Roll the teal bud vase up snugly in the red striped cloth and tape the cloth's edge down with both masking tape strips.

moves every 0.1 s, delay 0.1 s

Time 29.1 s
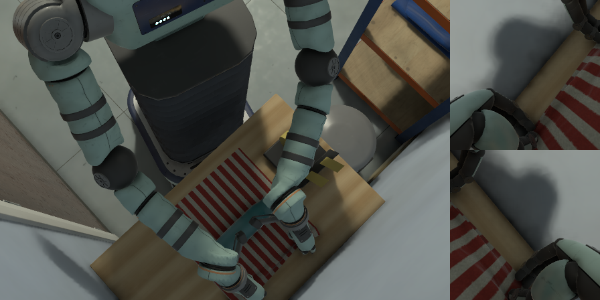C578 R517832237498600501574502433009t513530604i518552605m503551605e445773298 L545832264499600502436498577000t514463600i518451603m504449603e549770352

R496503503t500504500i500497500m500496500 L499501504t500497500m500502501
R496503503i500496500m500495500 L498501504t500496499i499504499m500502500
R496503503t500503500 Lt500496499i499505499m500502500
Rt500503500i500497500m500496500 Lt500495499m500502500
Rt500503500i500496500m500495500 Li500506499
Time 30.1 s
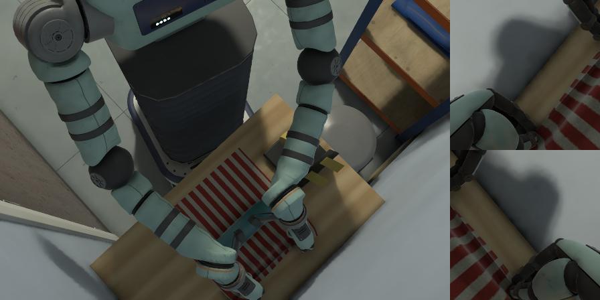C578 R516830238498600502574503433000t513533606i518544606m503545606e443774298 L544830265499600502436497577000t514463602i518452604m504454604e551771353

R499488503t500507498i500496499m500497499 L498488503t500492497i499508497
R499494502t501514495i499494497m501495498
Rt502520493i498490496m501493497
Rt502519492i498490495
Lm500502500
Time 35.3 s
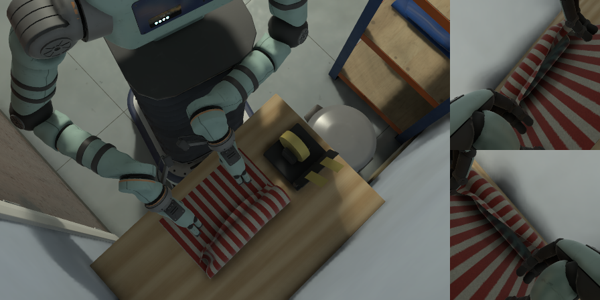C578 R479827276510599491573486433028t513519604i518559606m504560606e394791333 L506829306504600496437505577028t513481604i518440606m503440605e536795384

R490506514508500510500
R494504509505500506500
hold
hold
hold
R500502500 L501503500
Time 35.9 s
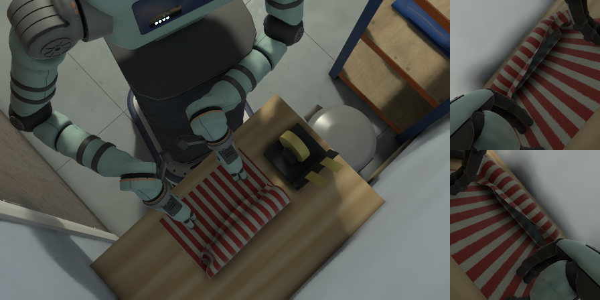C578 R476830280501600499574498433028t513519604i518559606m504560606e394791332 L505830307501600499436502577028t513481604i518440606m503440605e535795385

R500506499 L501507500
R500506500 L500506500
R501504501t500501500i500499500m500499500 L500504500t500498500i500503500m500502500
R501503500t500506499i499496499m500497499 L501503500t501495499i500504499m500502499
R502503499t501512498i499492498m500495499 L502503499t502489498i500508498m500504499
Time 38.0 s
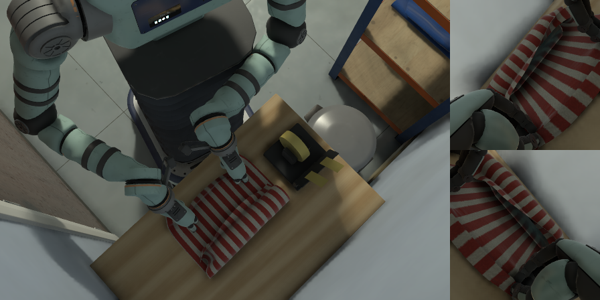C578 R479831277502600498574498433000t514535602i518547604m504548603e397791330 L507832304501600499436502577000t514466602i518453604m503454604e537794383

R502486500t500509497 L501487499e500498497
R502484500t500510496i499492497 L501484499
R502488500m500498500 L501488500t500489496i499508497
R501495501m500497500
hold
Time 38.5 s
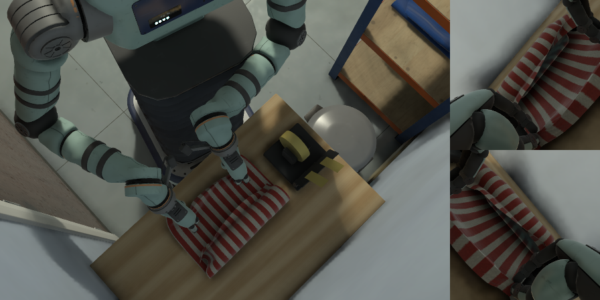C578 R480827277501600499574498433000t514535603i517547604m504547604e398791329 L507827303501600499436502577000t514465603i518453605m503454604e536793382

Lm500503499
Rt501511496i500491497 L501499501i499509497
R501496501 L501497501
R504487498500500501500 L504487497
R508477493501500502500m500497499 L508477493501500501500
R513472488504500504500t500512495i499491496 L514473487504500503500t501488496i499509496
R517472483505500506500 L518473482506500505500e500492481
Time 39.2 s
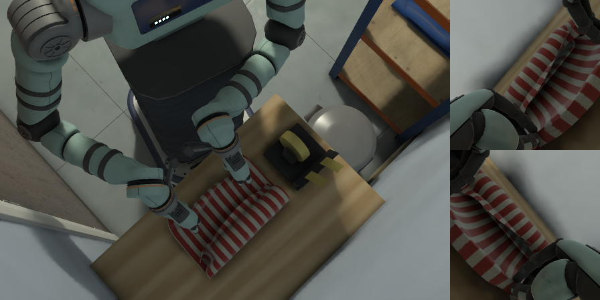C578 R482820275499600500574501433000t514535603i518547605m504546604e403790322 L510820301500600500436500577000t514465603i518453605m503455604e535792379

R522478478506500506500i499490496 L522479478507500505500m501503499e511487474
R526486475506500506500 L525487475507500505500i500510496e516483472
R528492473506500507500 L526493474506500505500e519481473
R527496474505500507500 L526496475506500505500m500503499e524477473
R524499477504500505500 L524498477505500505500e527474474
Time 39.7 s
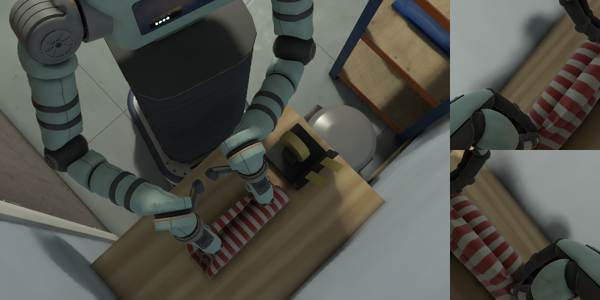C578 R495813261487598512573518434000t514535603i518547605m504546604e424783305 L522813287490599514437483576000t514465603i518453605m504455604e544783364

R520500480504500504500 L521500480505500505500i499511496e522475478
R516503484503500504500 L517503484504500504500t500488495
R512507488502500503500 L513506488503500503500m500503499
R508510492502500503500 L508509492502500502500
R505511495502500502500 L505511496502500502500
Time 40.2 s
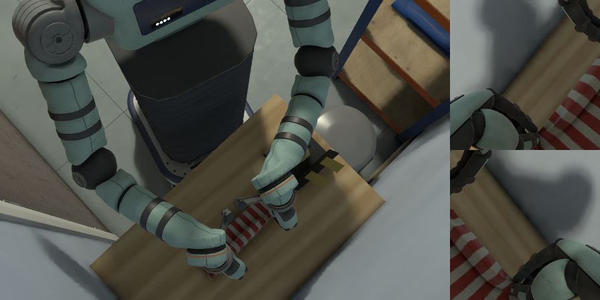C578 R504816251478596519571529436000t514535603i518547605m504546604e437776298 L532816278482596523439471574000t514465603i518453605m504456604e550774356

R503510498 L503511498i499511496
R502509499 L502510499
R502508499 L503508499
R503507498 L503507498t500487495m500503499
R503506498 L503506498
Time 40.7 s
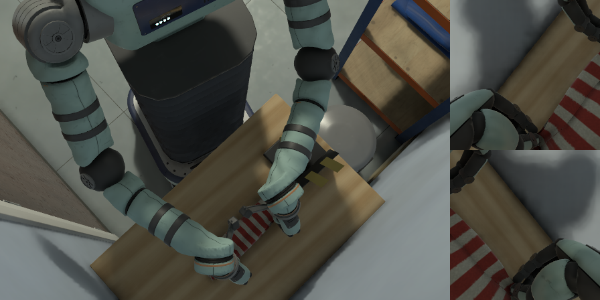C578 R506822250477595521571531436000t514535603i518547605m504546604e440775298 L534822276481595524439469573000t514465604i518454605m504457604e549773355

R502504499 L502504499
R501502500 L501502500t500486494i499511495
L500499501
hold
hold
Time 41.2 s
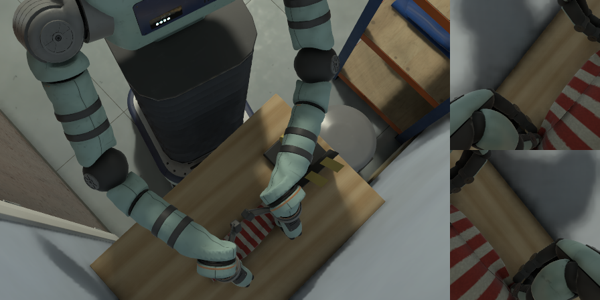C578 R507824249477595521571531436000t514535603i518547605m504545604e441774298 L534824275481595524439469573000t514465604i517453605m503457604e549772354

hold
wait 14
R501499501t500511496i499491497 L501499500t501487495i500511496
R502499500t500503498i500498499m500503500 L502500499t500496498i501504498m500497500
R503499498t499491501i500507500m500510501 L503499498t499508500i501493500m500488501
R504499497t499485501i500512500m500514501 L503498498t499516501i501487500m500485501
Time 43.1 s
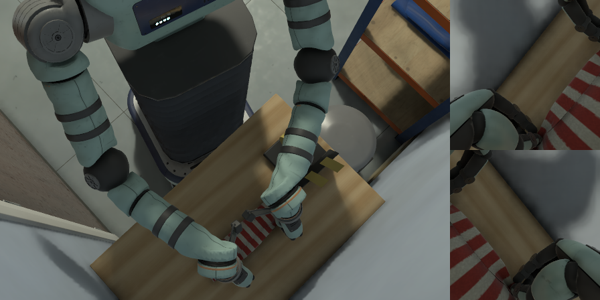C578 R508824248477595521571531436001t514534603i518547605m504548604e442773297 L535824274481595524439469573000t514465603i518453605m503454605e549772354

R504499497t499484502i500513501 L503499497t499518501i500486500m500486501
R504499497i500508501 L504499497t499511501i500491500m500492500
R505499496 L505499495i500497500m500497500
R506500495t500498500 L506501494t500501500
R505502496 L505503496
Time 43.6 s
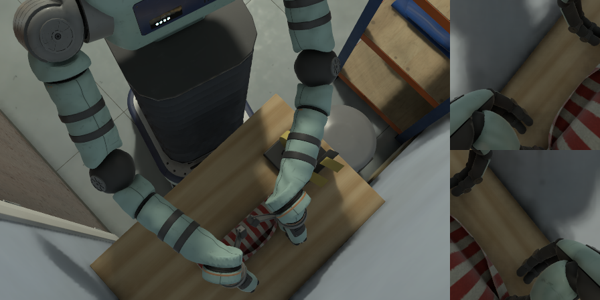C578 R510825245477595521571531436028t513519605i518559606m504559605e446770296 L538825271481595524439469573028t512481604i518440605m503440605e549769351

R504504497 L504504497
R503505498 L504504497
R503502498t500498500i500502500m500503500 L504502498t500497500i500502500m500503500
R503490499502502501500t500492500i500508500m500508500 L503491501500499500500t500495500i500504500m500505500
R502478501504503502500t500487500i500513500m500513500 L503478503501499501500i500505500m500505500
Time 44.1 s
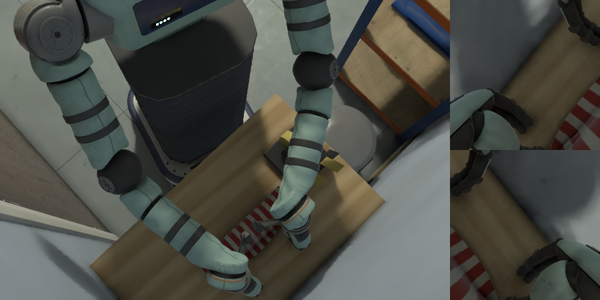C578 R512825243477595522570532436032t513517604i518562606m504562605e450767295 L540826269481595524439469573024t513479604i518442605m503443605e548767349

R501475504505503502500t500483500i500517500m500517500 L504467505t500496500i500505500m500504500
R499478507505503501500t500483500i500517500m500516500 L505460507501500502500t500499500i500501500m500501500
R495484511505503501500 L509461510503499502500t501493498i500504499m500502499e514494501
R492490516506503502500m500506500 L514466513504498502500t500501500i500501500m500501500e519491502
R491494519506503502500 L520471518504498503500t500495499i500504499m500502499e524492506
